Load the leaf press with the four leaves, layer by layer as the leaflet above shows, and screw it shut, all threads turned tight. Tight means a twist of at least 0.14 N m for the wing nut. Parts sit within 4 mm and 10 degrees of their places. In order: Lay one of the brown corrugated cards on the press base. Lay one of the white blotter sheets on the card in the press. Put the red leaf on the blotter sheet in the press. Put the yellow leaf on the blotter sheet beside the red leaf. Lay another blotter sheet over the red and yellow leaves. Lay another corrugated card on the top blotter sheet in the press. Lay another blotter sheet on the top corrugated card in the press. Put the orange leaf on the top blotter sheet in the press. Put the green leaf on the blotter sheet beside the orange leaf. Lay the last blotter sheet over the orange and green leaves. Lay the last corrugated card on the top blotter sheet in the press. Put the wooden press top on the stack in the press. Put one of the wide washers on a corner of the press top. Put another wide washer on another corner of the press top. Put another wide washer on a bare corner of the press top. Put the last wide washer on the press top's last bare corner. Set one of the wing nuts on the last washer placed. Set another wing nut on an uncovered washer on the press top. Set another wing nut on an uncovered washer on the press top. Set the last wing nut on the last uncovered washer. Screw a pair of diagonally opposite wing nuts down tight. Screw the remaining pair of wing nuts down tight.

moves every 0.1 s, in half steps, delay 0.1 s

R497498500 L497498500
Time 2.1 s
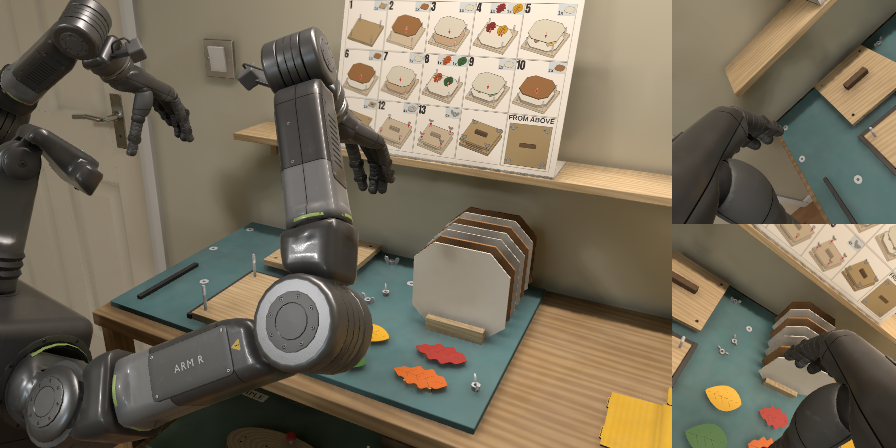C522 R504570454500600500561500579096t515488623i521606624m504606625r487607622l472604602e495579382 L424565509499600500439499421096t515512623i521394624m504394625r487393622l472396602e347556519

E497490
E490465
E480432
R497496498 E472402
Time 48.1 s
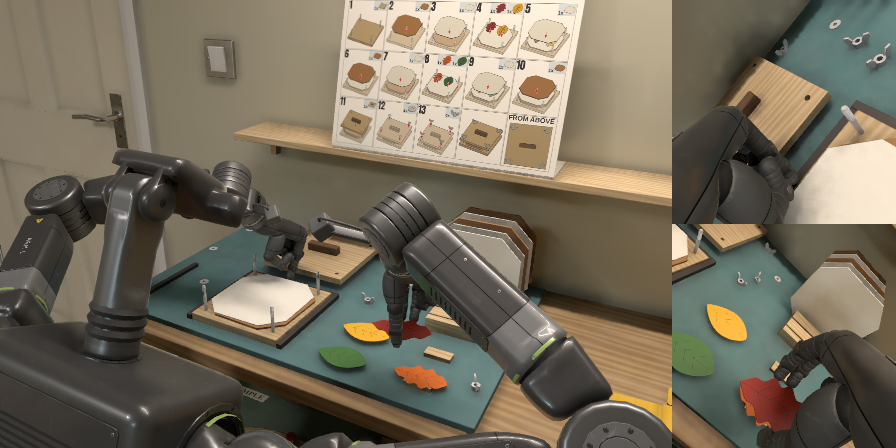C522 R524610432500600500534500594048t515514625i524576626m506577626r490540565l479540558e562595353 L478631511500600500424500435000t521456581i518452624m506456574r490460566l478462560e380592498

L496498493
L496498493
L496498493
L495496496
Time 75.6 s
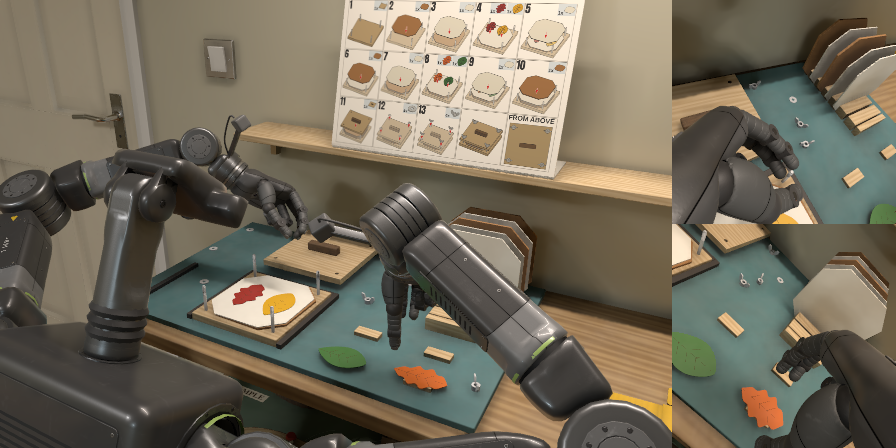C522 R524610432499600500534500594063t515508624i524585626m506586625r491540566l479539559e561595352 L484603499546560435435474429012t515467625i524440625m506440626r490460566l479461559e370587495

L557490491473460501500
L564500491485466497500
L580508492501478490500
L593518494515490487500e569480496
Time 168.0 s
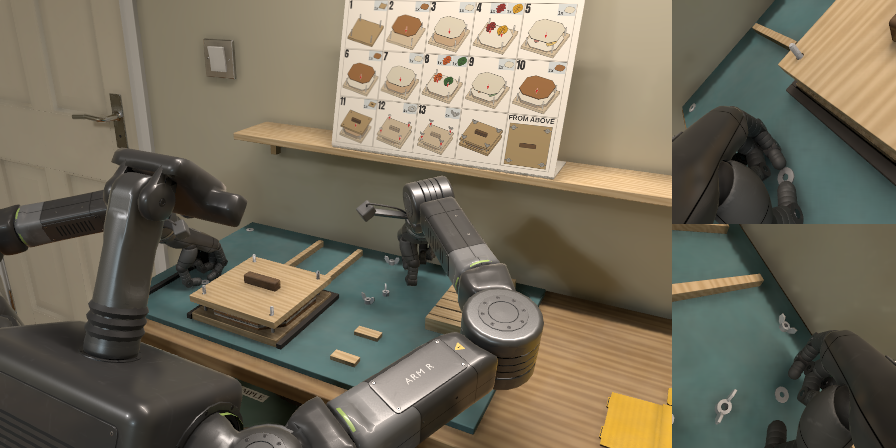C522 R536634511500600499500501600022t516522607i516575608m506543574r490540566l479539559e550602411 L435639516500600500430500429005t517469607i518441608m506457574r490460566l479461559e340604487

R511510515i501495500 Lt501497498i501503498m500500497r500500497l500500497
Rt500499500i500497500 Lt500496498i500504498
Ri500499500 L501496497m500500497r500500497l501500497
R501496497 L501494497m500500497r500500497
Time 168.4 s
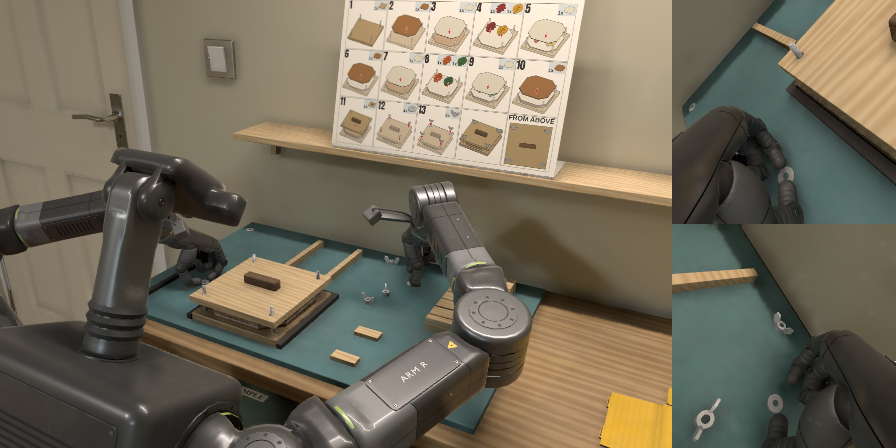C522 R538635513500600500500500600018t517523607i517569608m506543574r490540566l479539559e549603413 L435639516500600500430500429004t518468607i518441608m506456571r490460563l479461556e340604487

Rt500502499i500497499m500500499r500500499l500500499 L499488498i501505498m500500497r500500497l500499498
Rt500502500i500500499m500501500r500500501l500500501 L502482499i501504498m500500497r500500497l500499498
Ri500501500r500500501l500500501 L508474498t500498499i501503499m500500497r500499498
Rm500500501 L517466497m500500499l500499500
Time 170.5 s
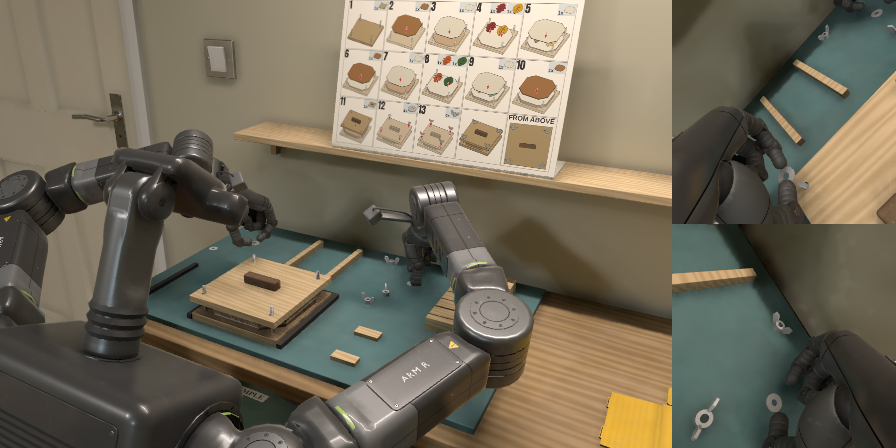C522 R538635513500600500500500600016t517525607i517569608m506543575r490540566l478539560e549603413 L461617515500600500430500429004t518468607i519441608m506456567r490459560l478460554e366589495

hold
L499496498
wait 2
L499506498
R499498498 L499512498
R497502499 L500516500
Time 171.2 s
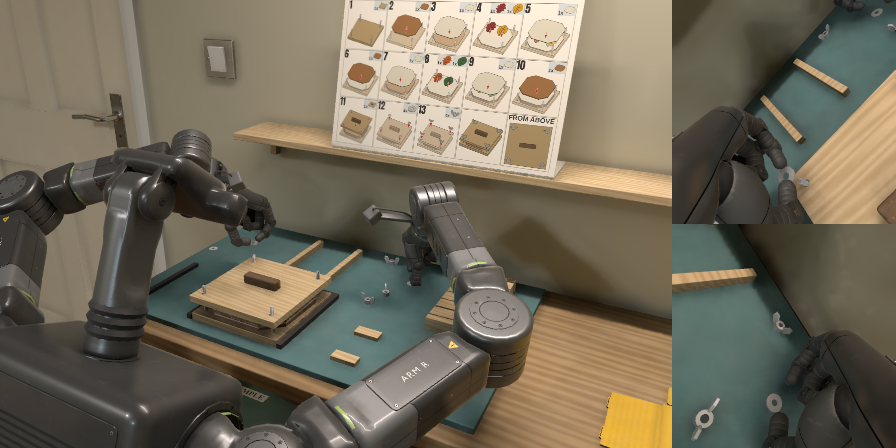C522 R538635513500600500500500600016t517525607i517569608m506543575r490540566l478539560e549603413 L461618515500600500430500429004t518468607i519441608m506456567r490459560l478460554e366590495

R497504499 L500514500
R497508499 L499514498
R499512498 L500510496
R499514498 L501510497
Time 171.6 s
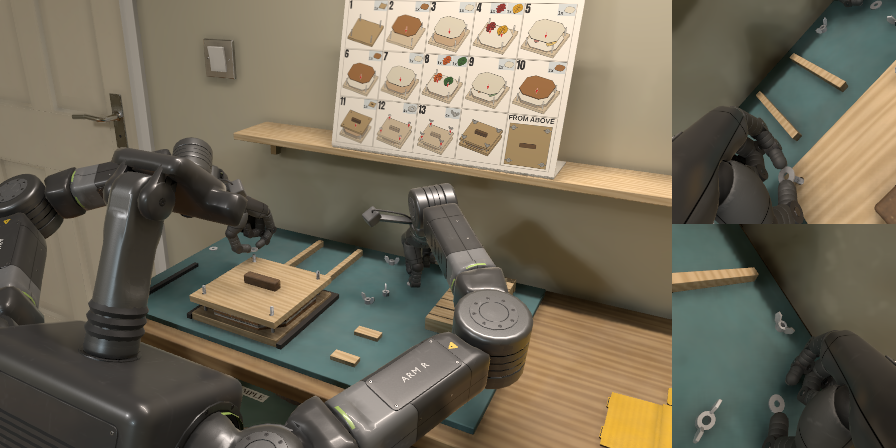C522 R537637513500600500500500600016t517525607i517569608m506543575r490540566l478539560e549604413 L460622515500600500430500429004t518468607i519441608m506456567r490459560l478460554e366591495

R501510497 L499510498
R499506498 L499510498
R499502498 L499510498
R499500498 L499514498
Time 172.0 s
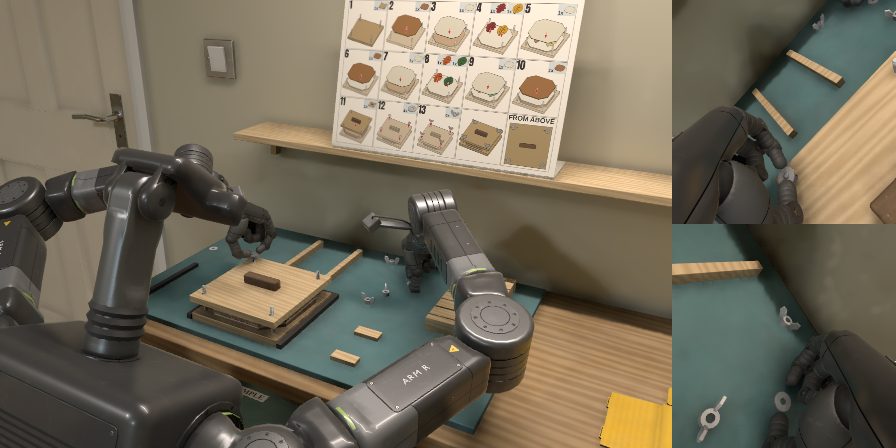C522 R537639513500600500500500600016t517525607i517569608m506543575r490540566l478539560e549605413 L461624515500600500430500429004t518468607i519441608m506456567r490459560l478460554e365593496

L499516498
L501510497
hold
hold
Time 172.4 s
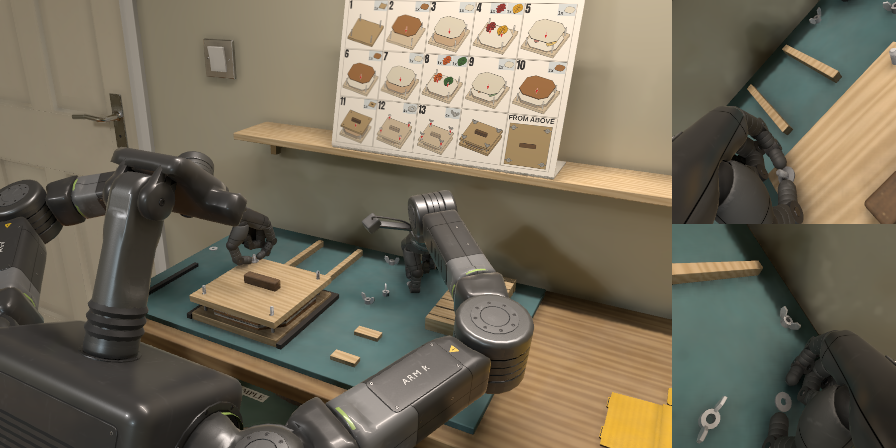C522 R537639513500600500500500600016t517525607i517569607m506543575r490540566l478539560e549605413 L461627515500600500430500429004t518468607i519441608m506456567r490459560l478460554e365594496

Rt501505500i500495501 L499498498500502500500t500499499i500502499
Lt500500499i500501500
Ri501495500 L499494498t500501500i500499500
Rt500502500i501495500 L499488498500498500500t500502500i500498500
Ri501495500 L498476501t500503500i500496500
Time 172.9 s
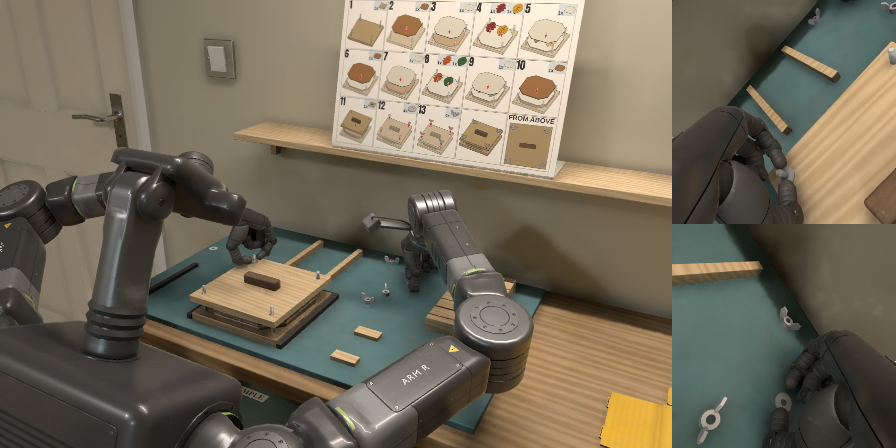C522 R537639514500600500500500600009t518530607i518564608m506543574r490540566l478539560e549605413 L460627515500600500429500429005t518468606i519440608m506456567r490459560l478460554e365594496

Rt500502500i500495501 L496470505t500507501i499492500m500500503r500500502l500500502e503488498
Rt500503500i500495501 L484480520t500505500m500500505l501501503e494494497
Rt500504500i500495500 L469494543m500500505r500500502e480508497
Rt500500499i500499499 L450514570t499500499r500500502l501501503e466524496
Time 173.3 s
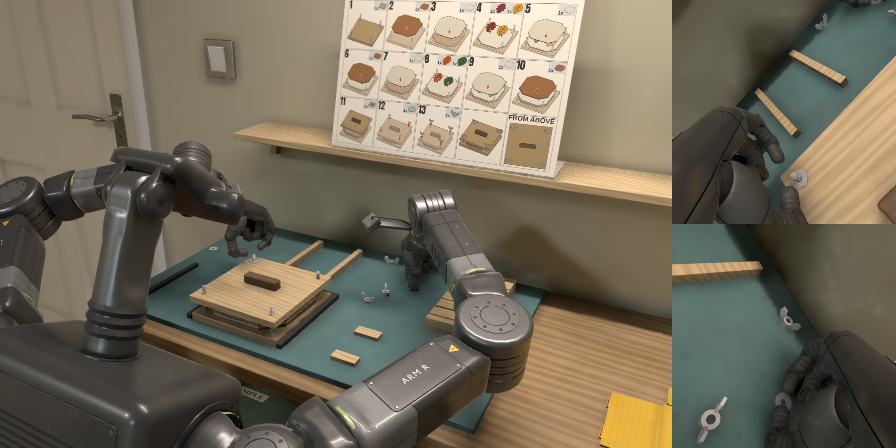C522 R537639513500600500500500600005t517532607i518559609m506543574r490540566l478539560e549605413 L458623518500600500430500429015t518475607i518432608m506457571r490459562l479460557e363593495

Rt501502497i501496497m500500498r500501498l501501498 L437526588m500500502r500500502l500500502e461534497
Rt501503497m500500497r500500497 L430532597r500500502e463534496
Rt500504498m500500497r500500497l501500497 L429532598r500500502l500500501e470532496
R499498498m500500497r500500497l500500497 L431532594e481528499
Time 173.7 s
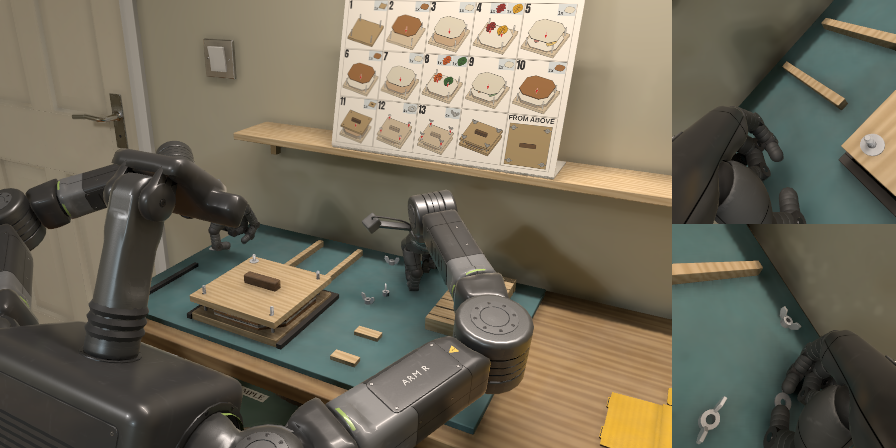C522 R537639513500600500500500600005t518532607i518559608m506543572r490540564l479540558e549605413 L445629537500600500430500429015t517474606i518432608m506457574r490459565l479461559e355599494

R499494498m500500497r500500497 L438530585r500501501e489526501
R501488497m500500497r500500497l500500498 L452524566e497520504
R498480497m500500497r500500497l500501498 L469512543e502510503
R489470492 L485502518
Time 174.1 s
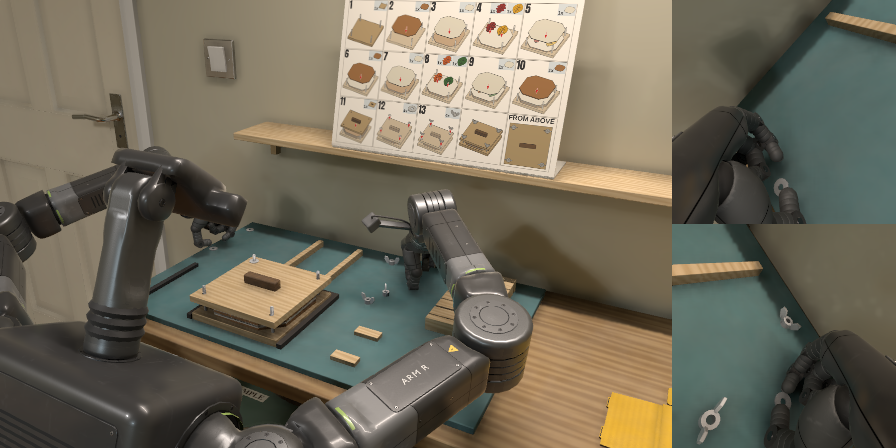C522 R537638514500600500500500600004t518532607i518559608m506543568r490540561l479540555e549604413 L434635554500600499430500429015t517474606i518432608m506457574r490460566l479461560e352603494

R473464485i501495498m500500497r500501498l500501498
R448460477
R423458470
R406456463m500501499r499501499e494468497
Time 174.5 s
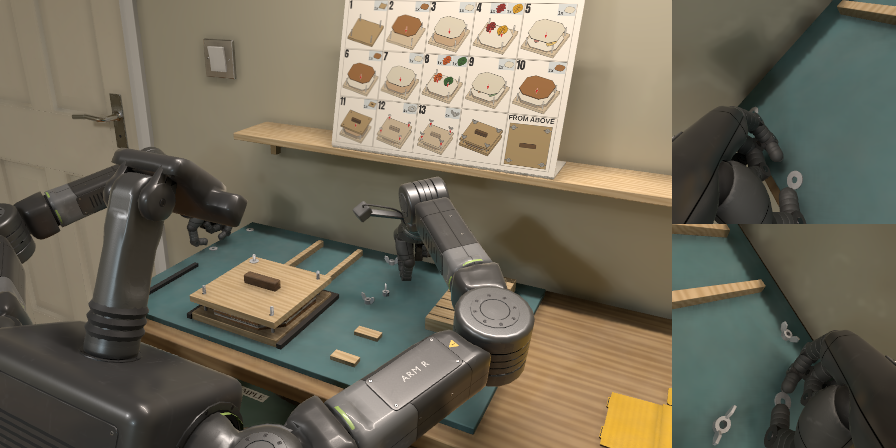C522 R529631510500600500500500600004t518532607i519559608m506543565r490541558l478541553e549600412 L432635555500600500430500429015t517474606i518432608m506457574r490460566l479461560e352603494

R398454461e490466499
R394454459e484462504
R397456459
R405460462
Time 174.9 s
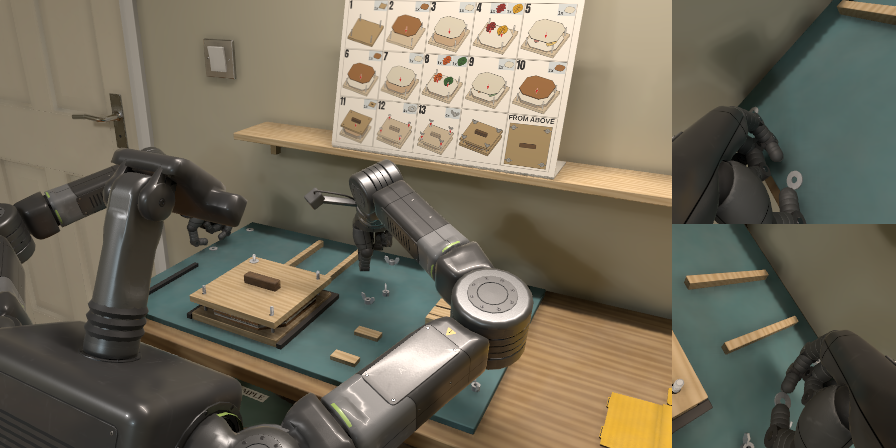C522 R508622503500600500500500600005t518532607i519559608m506544564r490542558l478541553e546592412 L432635555500600500430500429015t517474606i518432608m506457574r490460566l479461560e352603494

R420468467
R446480478
R470494487
R489500492
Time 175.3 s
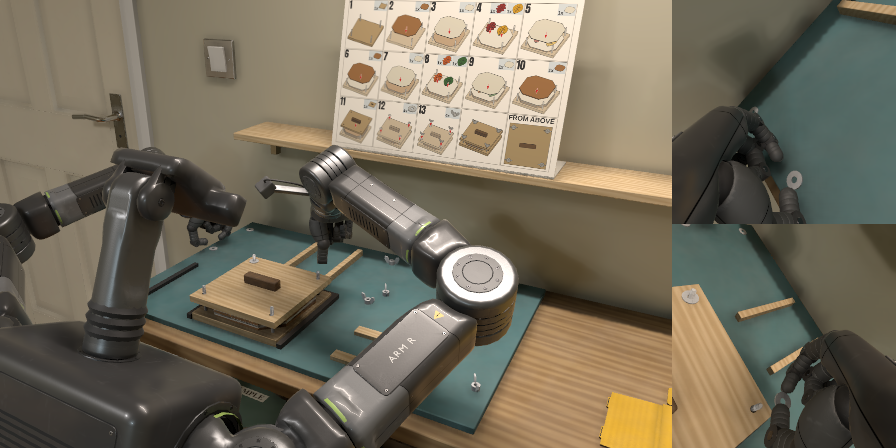C522 R493617497500600500500500600005t518532607i519559608m506544564r490542558l478541553e543588414 L432635555500600500430500429015t517474606i518432608m506457574r490460566l479461560e352603494

R497502495
hold
hold
hold
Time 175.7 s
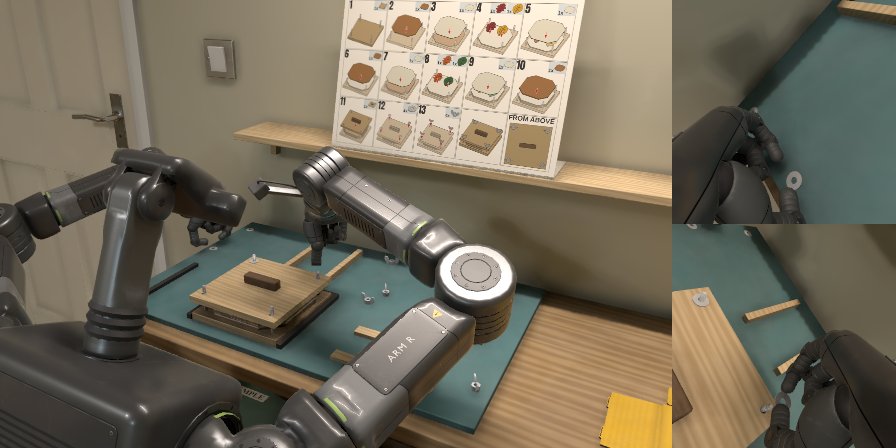C522 R492617497500600500500500600005t518532607i519559608m506544564r490542558l478541553e543588414 L432635555500600500430500429015t517474606i518432608m506457574r490460566l479461560e352603494

R502504499
R503510498 L501498497
R503514498 L501502497
R501514497 L500504496
R501514497 L500508496
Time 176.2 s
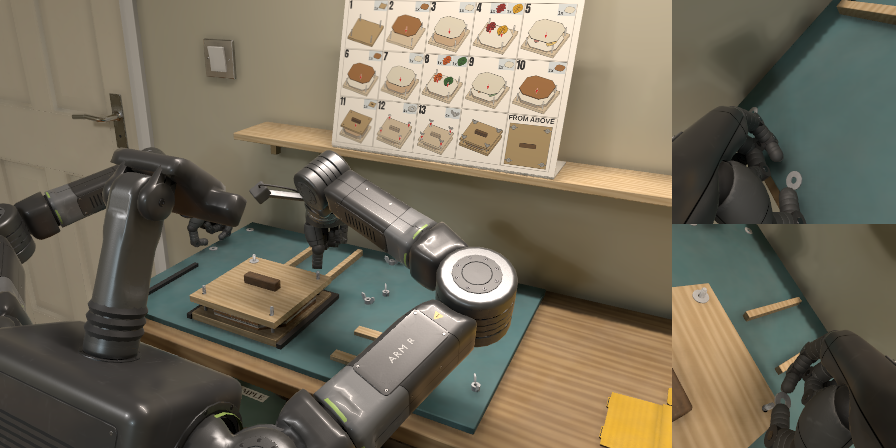C522 R493620497500600500500500600005t518532607i519559608m506544564r490542558l478541553e544590414 L432636555500600500430500429015t517474606i518432608m506457574r490460566l479461560e352604494

R501512497e502502499 L500512496
R501510497 L501514497
R501508497 L501510497
R501510497 L503504496
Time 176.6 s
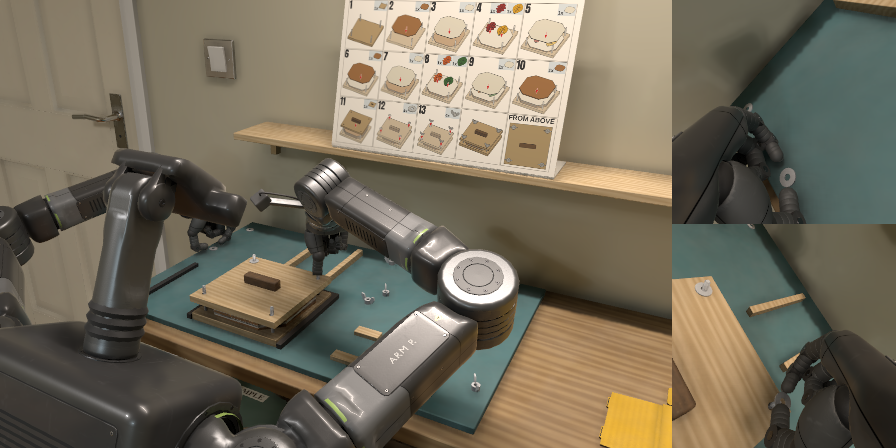C522 R493623497500600500500500600005t518532607i519559608m506544564r490542558l478541553e544590414 L432639555500600500430500429015t517474606i518432608m506457574r490460566l479461560e351605494

R501512497 L503502496
R501516497
R499516498 Li499499500
R499510498
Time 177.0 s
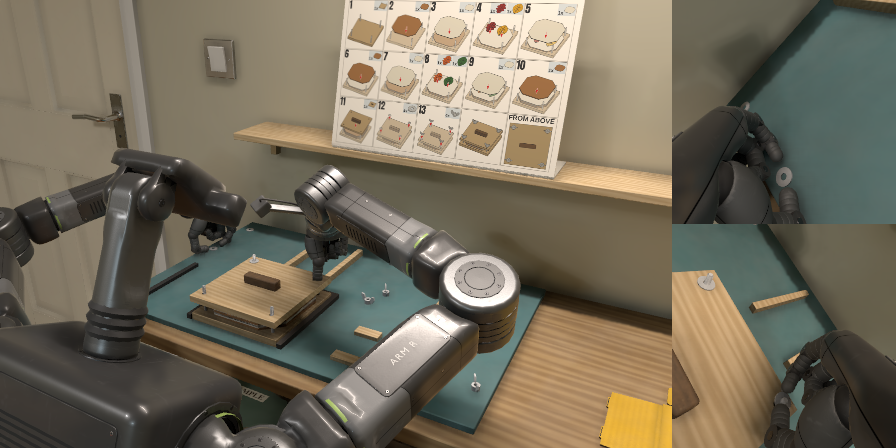C522 R493626497500600500500500600005t518532607i519559608m506544564r490542558l478541553e545592414 L432639555500600500430500429015t517474606i518432608m506457574r490460566l479461560e351605494

hold
hold
Rt499502499i500496498 Lt501497500i500502500
Rt500501499i500499499 Lt501495500i501504500
